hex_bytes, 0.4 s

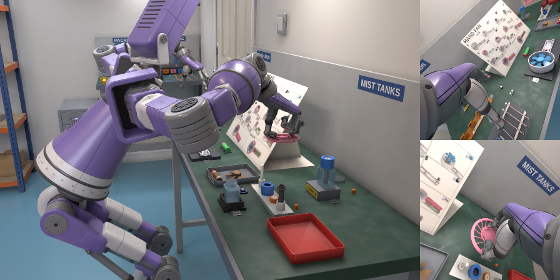R 200 327 1022, 1 100 -1, 98 0 19, 21, tips 16 21 107, 17 71 108, 6 45 62, -10 43 56. L -73 293 1659, 0 100 0, -93 0 37, 96, tips 15 12 123, 21 -106 124, 4 -106 125, -13 -107 122. Base. Camera 480, 0 31 95, 100 1 0

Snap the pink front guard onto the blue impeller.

D817048007EA7FCA7EEF7800800800800800800800800800800800800800800800800800800000800800800800800800800800800800800800800800800
